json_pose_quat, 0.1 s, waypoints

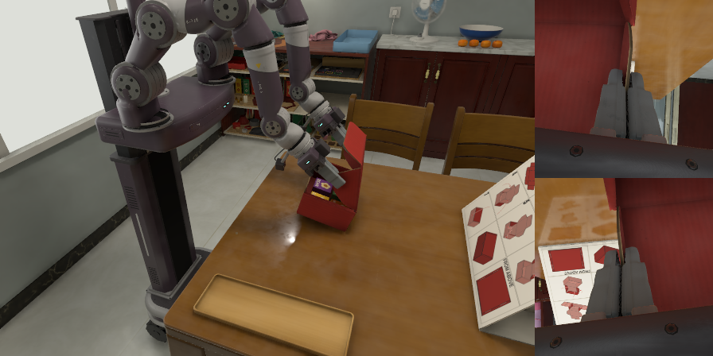R 550 -99 950, 72 13 -69, -19 98 -2, 6. L 545 103 953, 72 -10 -68, 17 99 3, 6. Base. Camera 660 -858 1432, -32 79 -53, 93 36 -3
{"right": {"position": [0.550, -0.099, 0.950], "rotation": [0.395, -0.090, 0.914, 0.030], "gripper": 0.006}, "left": {"position": [0.545, 0.103, 0.953], "rotation": [0.397, 0.083, 0.914, -0.021], "gripper": 0.006}, "base": [0.000, 0.000, 0.000]}

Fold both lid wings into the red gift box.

{"right": {"position": [0.552, -0.088, 0.933], "rotation": [0.488, 0.000, 0.873, 0.004], "gripper": 0.000}, "left": {"position": [0.548, 0.092, 0.934], "rotation": [0.489, -0.003, 0.872, 0.011], "gripper": 0.000}, "base": [0.001, -0.001, 0.001]}
